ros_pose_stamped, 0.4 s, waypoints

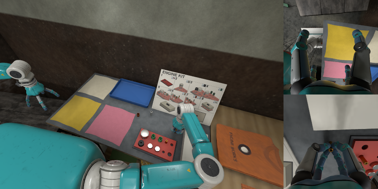R 419 -530 35, 0 0 -100, -58 81 0, 7, tips 0 -10 123, 10 0 123, 0 10 123, -10 0 123. L 343 268 203, 0 0 -100, 71 70 0, 126, tips 0 73 123, 73 0 123, 0 -73 123, -73 0 123. Base. Camera -24 -373 782, 68 12 -72, 20 -98 3
right_pose: {position: {x: 0.4186, y: -0.5296, z: 0.0349}, orientation: {x: 0.305, y: -0.952, z: 0.001, w: 0.001}}
right_gripper: {position: 0.0070}
right_thumb: {thumb_x: 0.0000, thumb_y: -0.0100, thumb_z: 0.1230}
right_index: {index_x: 0.0101, index_y: 0.0000, index_z: 0.1234}
right_middle: {middle_x: 0.0000, middle_y: 0.0104, middle_z: 0.1234}
right_ring: {ring_x: -0.0103, ring_y: 0.0000, ring_z: 0.1230}
left_pose: {position: {x: 0.3426, y: 0.2678, z: 0.2026}, orientation: {x: 0.386, y: 0.923, z: 0.000, w: 0.003}}
left_gripper: {position: 0.1261}
left_thumb: {thumb_x: 0.0000, thumb_y: 0.0727, thumb_z: 0.1231}
left_index: {index_x: 0.0728, index_y: 0.0000, index_z: 0.1231}
left_middle: {middle_x: 0.0000, middle_y: -0.0728, middle_z: 0.1231}
left_ring: {ring_x: -0.0728, ring_y: 0.0000, ring_z: 0.1231}
base: {forward: 0.0000, left: 0.0000, turn_left: 0.000}

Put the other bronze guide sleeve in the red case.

right_pose: {position: {x: 0.4144, y: -0.5280, z: 0.0787}, orientation: {x: 0.305, y: -0.952, z: 0.002, w: 0.000}}
right_gripper: {position: 0.0000}
right_thumb: {thumb_x: 0.0000, thumb_y: -0.0037, thumb_z: 0.1200}
right_index: {index_x: -0.0003, index_y: 0.0000, index_z: 0.1178}
right_middle: {middle_x: 0.0000, middle_y: -0.0006, middle_z: 0.1172}
right_ring: {ring_x: 0.0001, ring_y: 0.0000, ring_z: 0.1176}
left_pose: {position: {x: 0.3427, y: 0.2679, z: 0.2026}, orientation: {x: 0.386, y: 0.923, z: 0.000, w: 0.003}}
